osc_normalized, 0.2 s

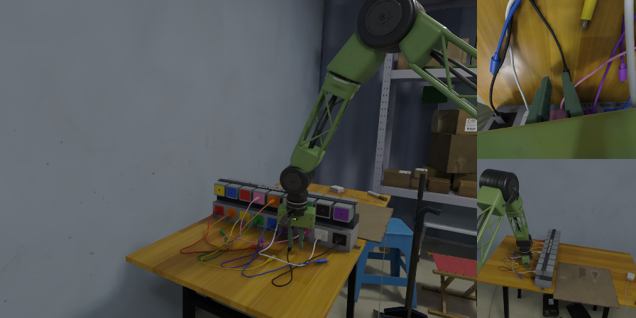R 805 -144 14, 2 -11 -99, 97 23 0, 20. Base. Camera 457 751 472, 53 -83 -18, -84 -54 1

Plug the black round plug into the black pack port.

[0.083, -0.012, -0.001, 0.000, 0.000, 0.000, 0.61, 0.000, 0.000, 0.000]
